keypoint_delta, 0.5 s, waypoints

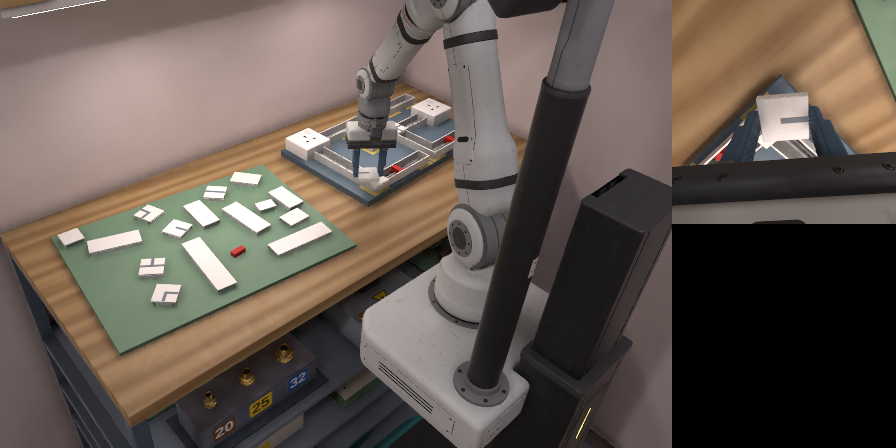R 104 775 1216, -1 100 -1, -99 -1 -12, 48. Base. Camera 1744, 2 61 79, 100 -4 0

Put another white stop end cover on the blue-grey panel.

R618505627479499529523500474
